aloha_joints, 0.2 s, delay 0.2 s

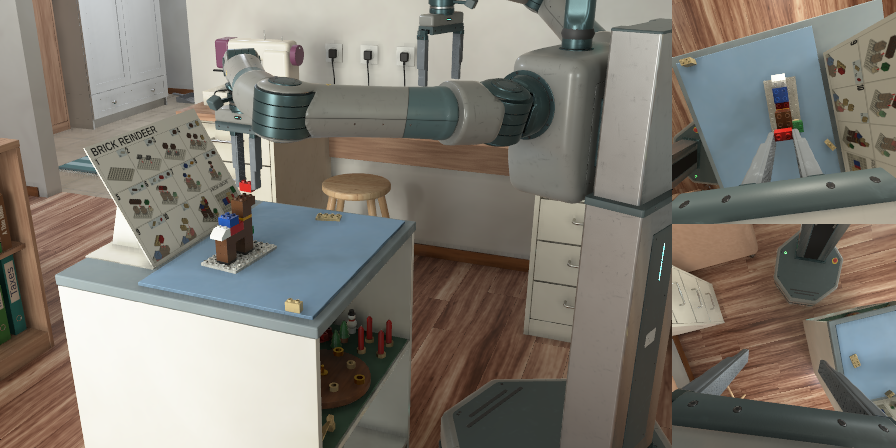R joints 117 33 -89 110 -64 97 -102, 507 -127 330, 0 0 -100, 0 100 0, 128. L joints 106 69 -100 101 96 -94 -43, 557 484 174, 0 0 -100, 96 28 0, 30. Torso joints 590. Camera -719 1439 685, 67 -65 -36, -70 -72 -2
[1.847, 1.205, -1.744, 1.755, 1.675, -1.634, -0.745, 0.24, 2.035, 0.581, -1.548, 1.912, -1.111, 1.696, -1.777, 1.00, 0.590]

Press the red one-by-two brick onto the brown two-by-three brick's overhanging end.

[1.834, 1.197, -1.746, 1.746, 1.670, -1.620, -0.746, 0.00, 2.035, 0.581, -1.548, 1.912, -1.111, 1.696, -1.776, 1.00, 0.590]
